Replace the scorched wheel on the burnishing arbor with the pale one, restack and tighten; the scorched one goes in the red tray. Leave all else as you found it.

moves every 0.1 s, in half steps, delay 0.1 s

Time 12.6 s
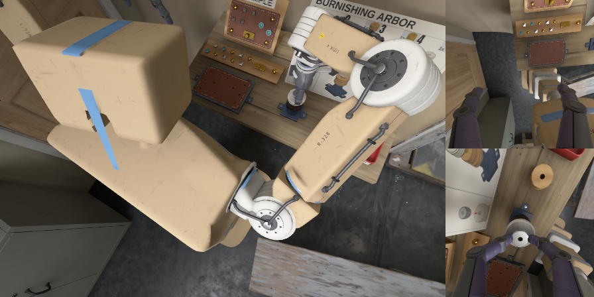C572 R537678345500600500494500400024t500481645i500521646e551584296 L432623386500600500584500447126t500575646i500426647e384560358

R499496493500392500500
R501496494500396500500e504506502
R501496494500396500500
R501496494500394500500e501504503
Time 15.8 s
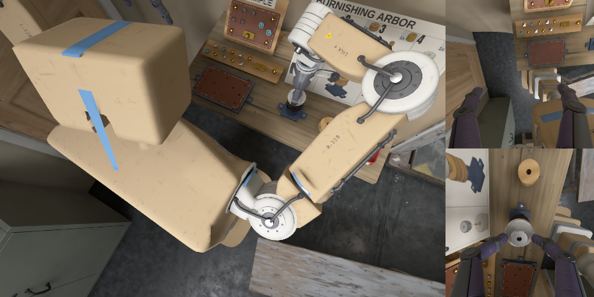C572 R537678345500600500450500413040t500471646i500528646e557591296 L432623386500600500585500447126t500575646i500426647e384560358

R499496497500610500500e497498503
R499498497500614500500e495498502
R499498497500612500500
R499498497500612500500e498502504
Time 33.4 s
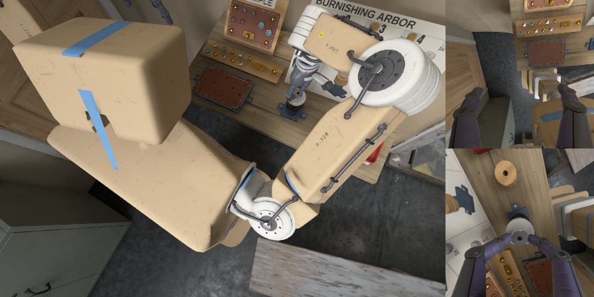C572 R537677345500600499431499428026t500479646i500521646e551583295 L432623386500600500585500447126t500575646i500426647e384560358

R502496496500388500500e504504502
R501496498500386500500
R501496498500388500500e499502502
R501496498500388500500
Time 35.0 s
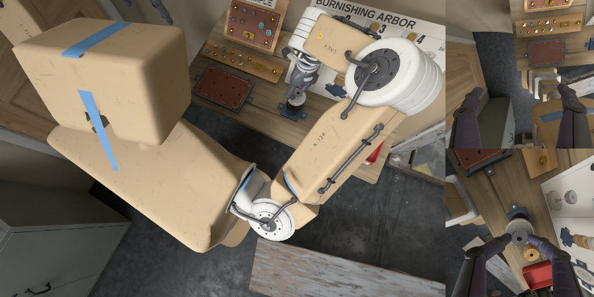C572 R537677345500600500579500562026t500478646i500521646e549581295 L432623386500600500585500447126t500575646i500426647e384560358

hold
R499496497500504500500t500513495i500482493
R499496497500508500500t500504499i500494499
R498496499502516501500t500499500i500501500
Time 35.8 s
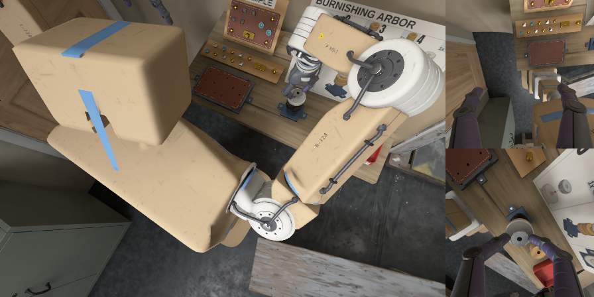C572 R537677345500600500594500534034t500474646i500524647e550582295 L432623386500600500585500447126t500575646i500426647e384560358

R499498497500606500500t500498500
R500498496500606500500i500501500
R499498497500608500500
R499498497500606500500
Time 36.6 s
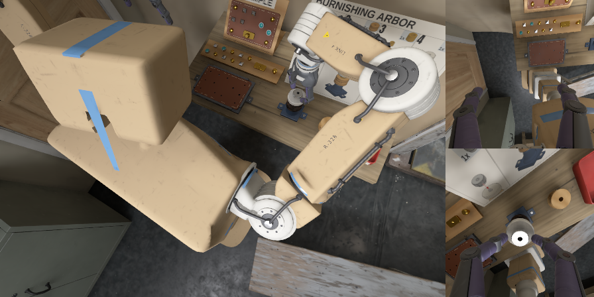C572 R537677345500600500535500406040t500471646i500528647e555588296 L432623386500600500585500447126t500575646i500426647e384560358

R500498496498606499500e503512508
R499498497500606500500e498500504
R498498499500608500500
R499498497500604500500e498502504
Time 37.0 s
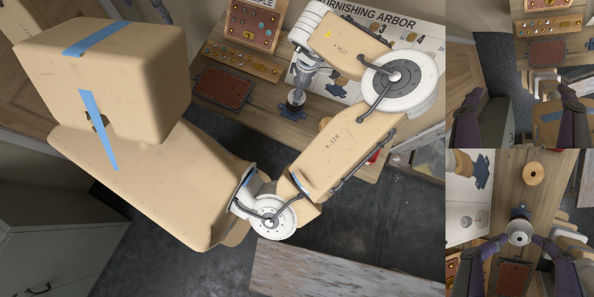C572 R537677345500600500460500409040t500471646i500528647e556590296 L432623386500600500585500447126t500575646i500426647e384560358

R499498497500606500500e497500501
R499496497500606500500
R499498497500608500500e497500501
R499498497500606500500
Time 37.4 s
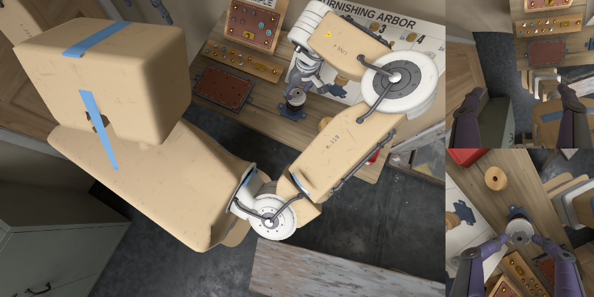C572 R537677345500600500407500463040t500471646i500528647e557591296 L432623386500600500584500447126t500575646i500426647e384560358

R499496497500608500500e497498501
R499498497500606500500e499498502
R499498497500604500500
R499498497500608500500e499502502
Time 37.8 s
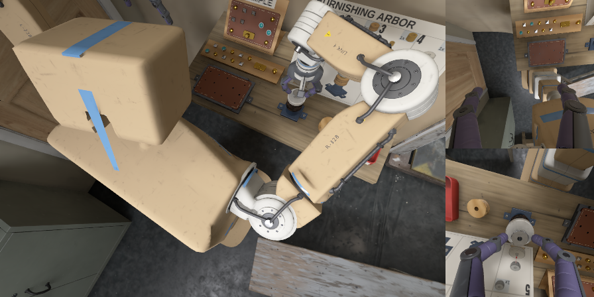C572 R537677345500600500408500539040t500471646i500528647e556590296 L432623386500600500585500447126t500575646i500426647e384560358

R501498498500606500500
R499496497500604500500e500502500
R499498497500608500500e498496499
R499498497500608500500
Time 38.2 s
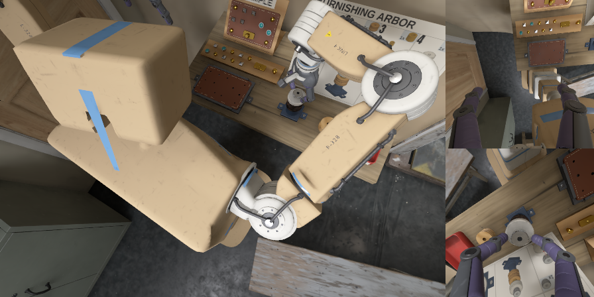C572 R537677345500600500462500593040t500471646i500528647e557591296 L432623386500600500585500447126t500575646i500426647e384560358

R499498497500600500500t500506500i500495500
R500498496500574500500
R500498496500544500500i500495500e502502501
R499498497500524500500t500506500i500495500
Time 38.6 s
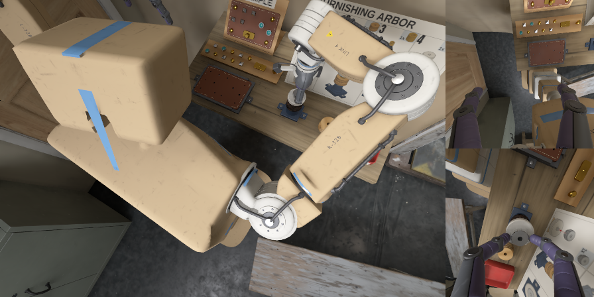C572 R537677345500600500523500597031t500476646i500524647e558592297 L432623386500600500585500447126t500575646i500426647e384560358

Rt500506500i500494500
R499498497500500500500t500501499i500498499e496496500
R499498497502488501500t500507497i500490496e495492498
R499498497502470501500t500513495i500481493
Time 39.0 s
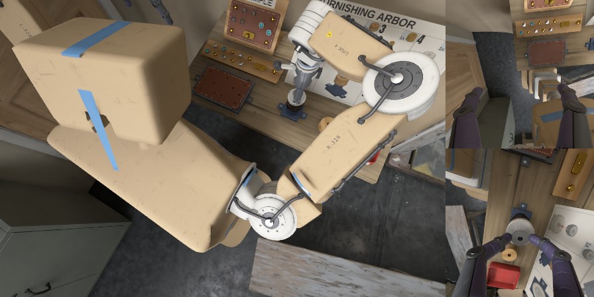C572 R537677345500600500529500596028t500478646i500523647e557592296 L432623386500600500584500446126t500575646i500426647e384560358

R499496497501452498500t500517494i500475490
R499496497501424498500t500516494
R499496497500402500500t500516494
R499496497500392500500
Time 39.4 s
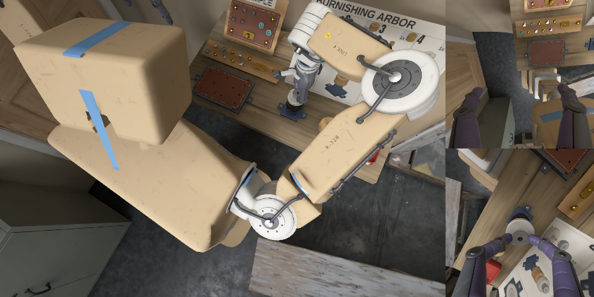C572 R537677345500600500485500599025t500480646i500521646e556590296 L432623386500600500585500447126t500575646i500426647e384560358

R499496497500388500500e485480500
R499494497500388500500
R499494497500390500500
R497494497500390500500
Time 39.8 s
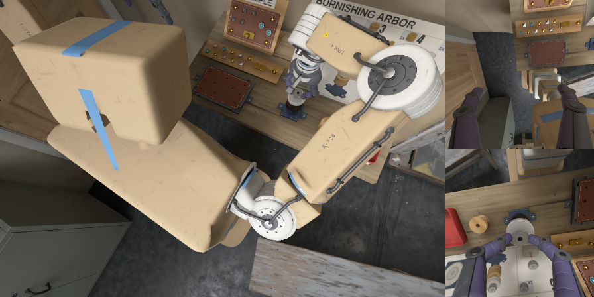C572 R537677345500600500418500557025t500480646i500521646e554586295 L432623386500600500585500447126t500575646i500426647e384560358

R497494497500390500500e482484501
R497494497500390500500
R497494497500390500500e495496502
R497494497500388500500
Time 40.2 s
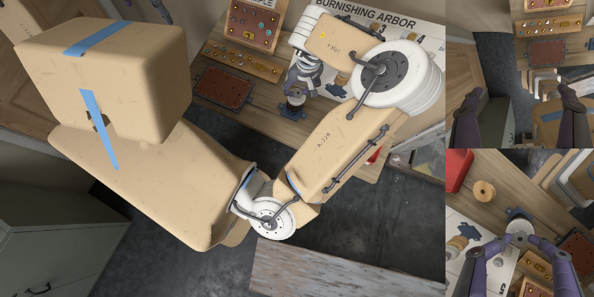C572 R537677345500600500402500480025t500479646i500521646e551583295 L432623386500600500585500447126t500575646i500426647e384560358

R497494497500388500500e501504503
R498494495500390500500
R500494496500392500500
R499494497500418500500e501504503
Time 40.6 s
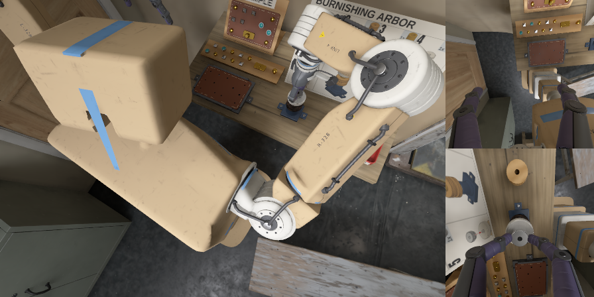C572 R537676345500600499447500415025t500479646i500521646e551583295 L432623386500600500584500447126t500575646i500426647e384560358

R499496497502446501500
R501498498500474500500
hold
hold
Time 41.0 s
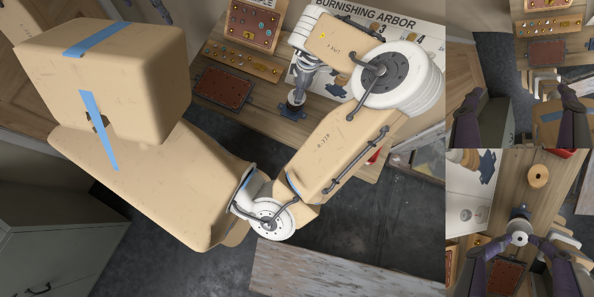C572 R537676345500600499480499402025t500479646i500521646e551583295 L432623386500600500585500447126t500575646i500426647e384560358

hold
R496488498502506501500
R490482498502514501500
R475482498500532500500
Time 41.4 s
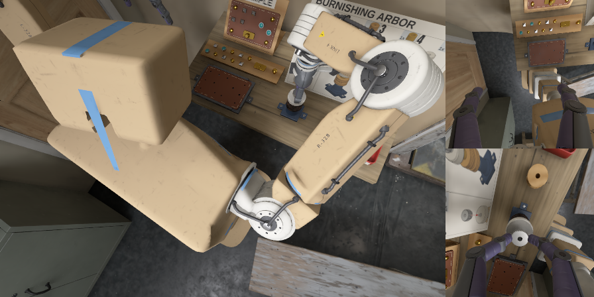C572 R537675345500600500477500403025t500479646i500521646e551583295 L432623386500600500585500447126t500575646i500426647e384560358

R455486498500550500500
R435492498500568500500
R423496497500580500500
R414504497500588500500
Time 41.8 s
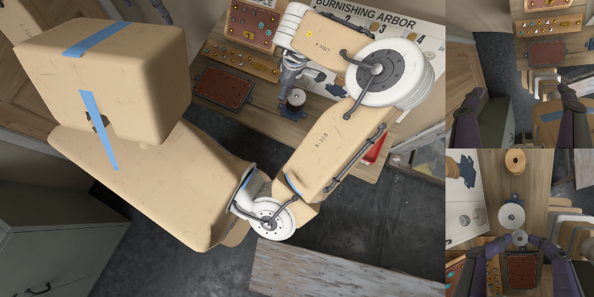C572 R526673345500600500441500419025t500479646i500521646e549583296 L432623386500600500585500447126t500575646i500426647e384560358

R412514496499592502500
R418530497499596502500
R426544498499596502500
R444560497500590500500e478548545
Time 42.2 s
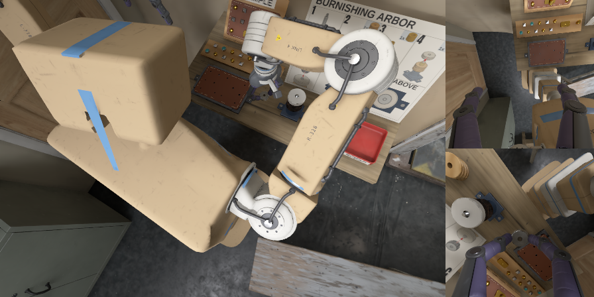C572 R508678345500600500403500475025t500479646i500521646e543588305 L432623386500600500585500447126t500575646i500426647e384560358

R462572496500584500500e485554539
R477580497502576501500e496564533
R490578498502564501500e503566528
R497570497502546501500e505556519
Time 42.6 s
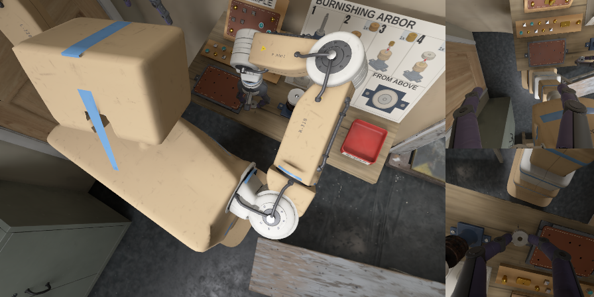C572 R501694345500600499405500532025t500479646i500521646e539599314 L432623386500600500585500447126t500575646i500426647e384560358

R500558496502526501500
R500542496502512501500
R502526496
R502516496
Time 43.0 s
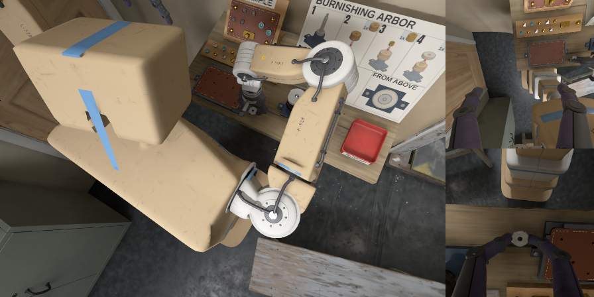C572 R501706345500600500413500549025t500479646i500521646e540609317 L432623386500600500585500447126t500575646i500426647e384560358

R501510498t500513495i500482494
R501504498t500504499i500494499
Rt500499500i500501500
Rt500497500i500503500
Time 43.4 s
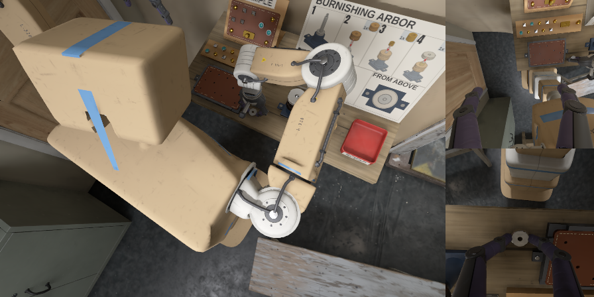C572 R501708345500600500413500549026t500479646i500522647e540612318 L432623386500600500585500447126t500575646i500426647e384560358

Rt500495500i500505500
Rt500492500i500507500
Ri500505500
Rt500497500
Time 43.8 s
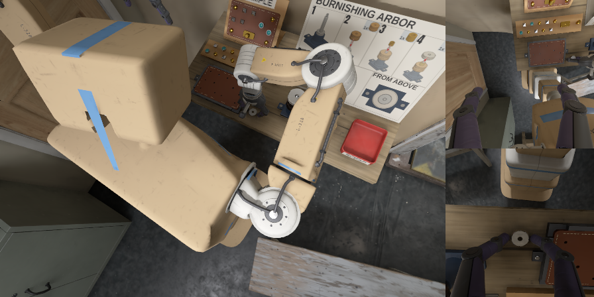C572 R501708345500600500413500549039t500472646i500527647e540612318 L432623386500600500585500447126t500575646i500426647e384560358

hold
hold
R501486498
R501470498
R500448496
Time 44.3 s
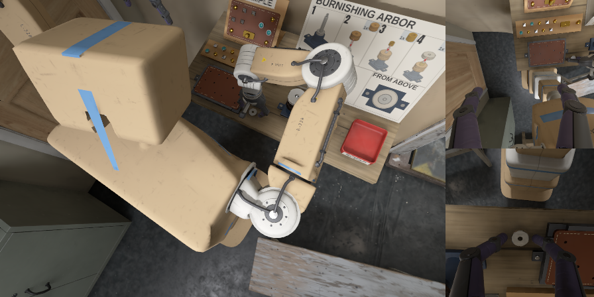C572 R501707345500600500413500548042t500471646i500529647e540611318 L432623386500600500585500447126t500575646i500426647e384560358

R502430496t500494500i500505500
R508410497t500487500i500513500
R519400497e507432468
R538406497e512426457
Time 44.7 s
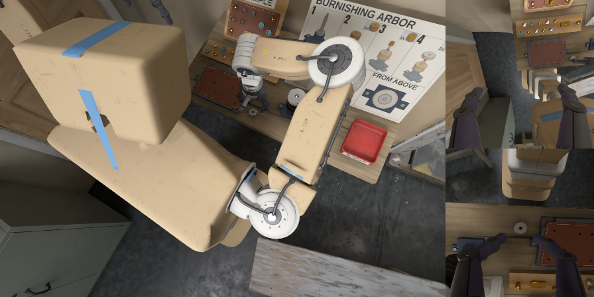C572 R502693345500600501413500549051t500465646i500533647e541602314 L432623386500600500585500447126t500575646i500426647e384560358

R563418497e523432449
R584440498e535458450
R599462498e542480455
R608480497
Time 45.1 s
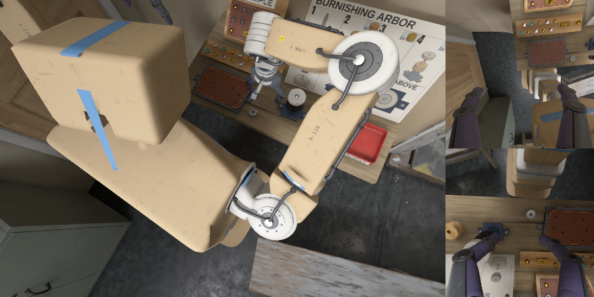C572 R513676345500600501413500549067t500458646i500542647e546589304 L432623386500600500584500447126t500575646i500426647e384560358

R602496497
R578516497
R549532498
R522534499
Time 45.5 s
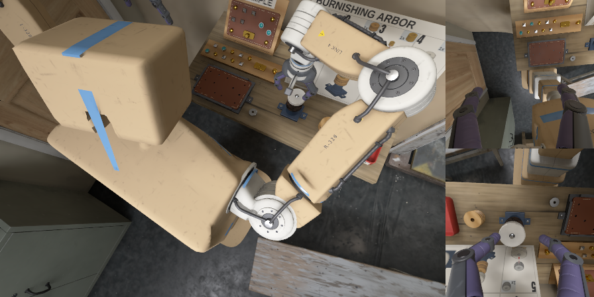C572 R534676345499600500413499548067t500458646i500542647e555589296 L432623386500600500585500447126t500575646i500426647e384560358

R507528499t500505500i500495500
R499514497
R497506497t500505500i500495500
R499500497t500505500i500495500
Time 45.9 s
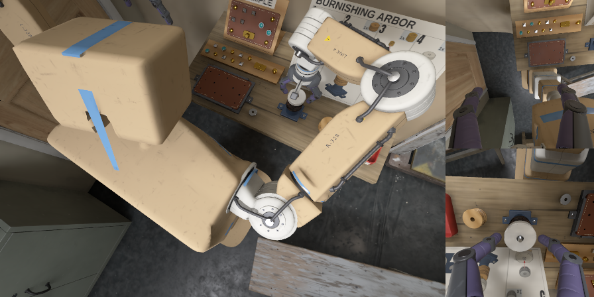C572 R537682345500600500413500549061t500461646i500539647e557593297 L432623386500600500585500447126t500575646i500426647e384560358

Rt500505500i500495500
Rt500505500i500495500
Rt500503499i500495499
Rt500507498i500489498
Rt500511497i500483496
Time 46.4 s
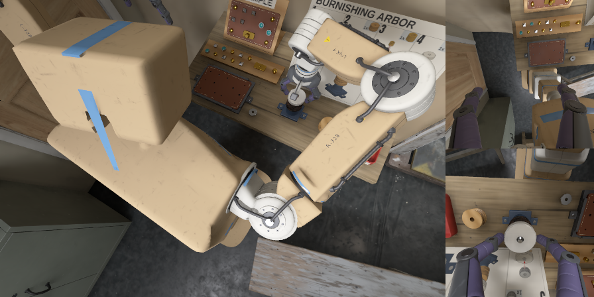C572 R537682345500600500413500549054t500465646i500536647e558593297 L432623386500600500585500447126t500575646i500426647e384560358

R499496497
R499486497t500512498i500482496
R499472497
R495456496i500483497
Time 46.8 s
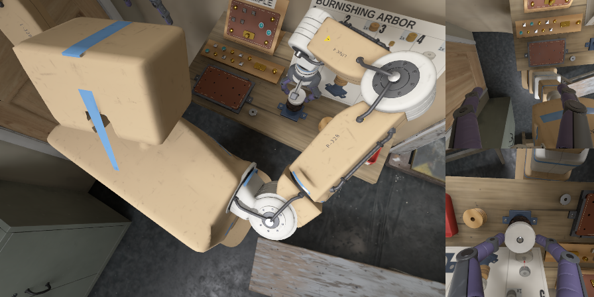C572 R537681345500600500413500549050t500467646i500533646e557593297 L432623386500600500585500447126t500575646i500426647e384560358

R489450491
R466468472e490476489
R441496455
R435532449
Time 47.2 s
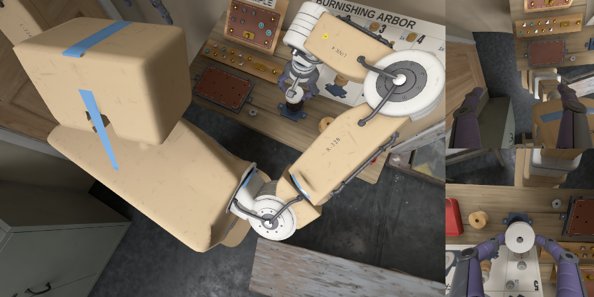C572 R532673341500600500413500548048t500468646i500532646e556588294 L432623386500600500584500447126t500575646i500426647e384560358

R441562456
R457586468
R476596481
R490596489e502560536
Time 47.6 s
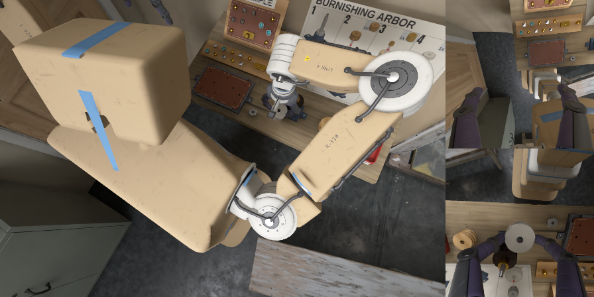C572 R522688334500600500413500549048t500468646i500532646e557593298 L432623386500600500585500447126t500575646i500426647e384560358

R496582494
R499564497
R501544498
R501528498
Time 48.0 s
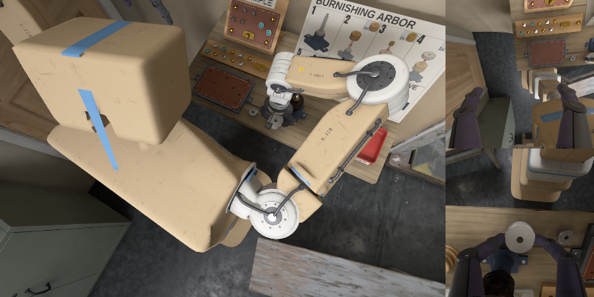C572 R521705333500600500413500549048t500468646i500532646e557605305 L432623386500600500584500447126t500575646i500426647e384560358

R499516497t500508499i500488498
R499506497t500503500i500496500
Rt500499500i500501500
Rt500497500i500503500
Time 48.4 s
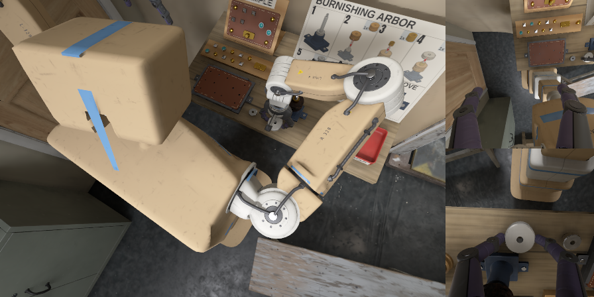C572 R521708333500600500413500548049t500467646i500533647e557609306 L432623386500600500585500447126t500575646i500426647e384560358

Rt500495500i500505500
Rt500491500i500509500
hold
Rt500495500i500504500
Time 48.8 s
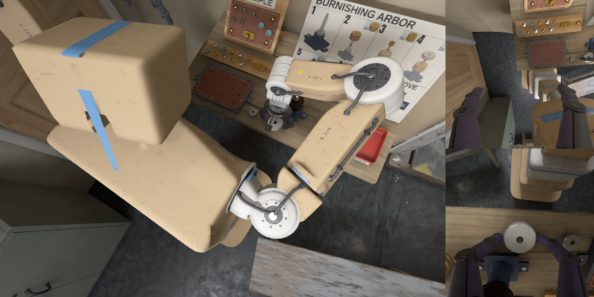C572 R521708333500600500413500548063t500460646i500540647e557609306 L432623386500600500585500447126t500575646i500426647e384560358

Rt500499500
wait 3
R501492498
R501482498
R499472497
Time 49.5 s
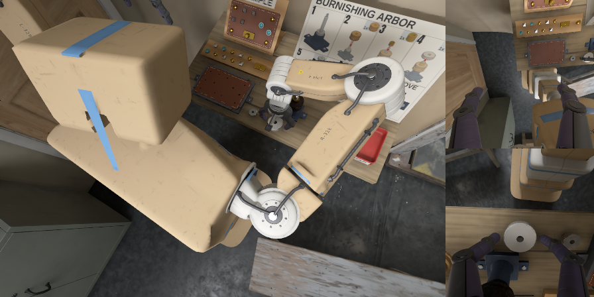C572 R521707333500600500413500549068t500457646i500542647e557608306 L432623386500600500585500447126t500575646i500426647e384560358

R499460497t500506500i500494500
R501448498t500512500i500488500
R502438501t500512500i500488500
R505430502t500512500i500488500e497452477
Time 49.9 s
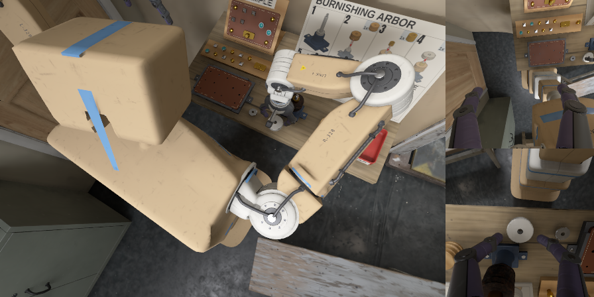C572 R521698333500600500413500549054t500465646i500535647e557603303 L432623386500600500585500447126t500575646i500426647e384560358

R512428507t500502500i500497500e496452474
R524430515t500506498i500492498e498458475
R535438524t500502500i500498500
R545454531t500507499i500492499
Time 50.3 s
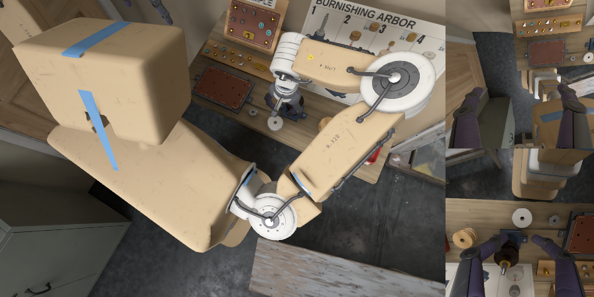C572 R525684336500600500413500548037t500473645i500527646e557593298 L432623386500600500585500447126t500575646i500426647e384560358

R552470536t500502501i500498501
R549490532t500503499i500495499
R539510526t500499501i500501501
R521524516
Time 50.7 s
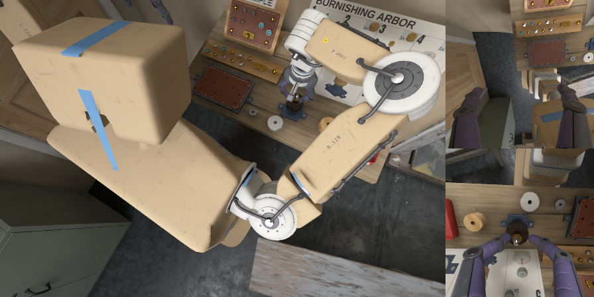C572 R535680343499600500413499548029t500477645i500522646e557591296 L432623386500600500585500447126t500575646i500426647e384560358

R507530505
R501524498i500501500
R499514497t500506500i500494500
R499508497
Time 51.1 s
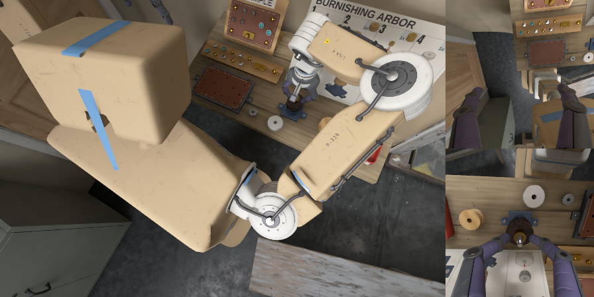C572 R537685345500600500413500548032t500476646i500524647e558595298 L432623386500600500584500447126t500575646i500426647e384560358

R499504497t500506500
Rt500506500i500494500
Rt500506500i500494500
Rt500503499i500496499
Rt500506497i500490496
